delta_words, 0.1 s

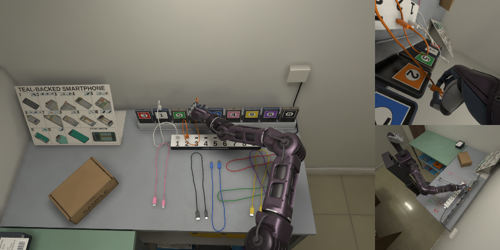R -45 1064 747, -8 24 97, -99 -11 -6, 2, tips 14 29 90, 16 49 93, 6 38 54, -8 36 48, -19 35 44. Base. Camera 1240, -7 85 52, 100 8 0

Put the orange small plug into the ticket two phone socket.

R down 1 near 1 tipaway 1 cw 2 tipright 1 close 2t501505498i501493496m500500499l501500499 B500500500
